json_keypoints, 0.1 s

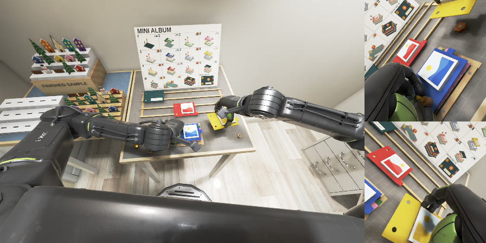R 425 -133 92, -1 0 -100, 94 35 -1, 62, tips 15 9 124, 24 85 126, 6 85 125, -10 43 56, -22 42 51. L 344 47 30, -1 0 -100, -97 23 1, 13, tips 17 -27 106, 18 -67 108, 7 -43 74, -10 -40 66, -21 -39 60. Base. Head 5 57. Camera 92 5 547, 55 5 -84, 9 -100 0
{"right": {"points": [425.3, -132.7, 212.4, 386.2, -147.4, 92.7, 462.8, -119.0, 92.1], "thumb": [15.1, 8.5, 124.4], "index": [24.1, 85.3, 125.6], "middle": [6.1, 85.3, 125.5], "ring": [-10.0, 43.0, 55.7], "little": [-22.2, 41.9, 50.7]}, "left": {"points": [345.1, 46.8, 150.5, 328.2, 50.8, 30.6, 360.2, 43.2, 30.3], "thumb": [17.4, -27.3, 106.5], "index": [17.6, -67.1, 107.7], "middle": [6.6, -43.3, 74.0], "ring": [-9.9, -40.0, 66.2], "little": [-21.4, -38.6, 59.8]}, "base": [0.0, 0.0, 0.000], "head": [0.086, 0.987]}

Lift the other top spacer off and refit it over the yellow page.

{"right": {"points": [425.3, -132.7, 212.3, 393.1, -144.8, 92.6, 456.0, -121.5, 92.1], "thumb": [15.9, 20.7, 123.5], "index": [23.5, 79.5, 125.6], "middle": [6.4, 79.1, 124.2], "ring": [-10.3, 42.3, 55.8], "little": [-21.8, 42.0, 50.8]}, "left": {"points": [345.4, 46.7, 151.2, 331.0, 50.5, 31.3, 358.1, 44.1, 31.1], "thumb": [17.4, -32.2, 106.5], "index": [17.6, -62.1, 107.7], "middle": [6.6, -43.3, 74.1], "ring": [-9.9, -40.1, 66.2], "little": [-21.1, -38.6, 59.9]}, "base": [0.2, 0.1, 0.000]}
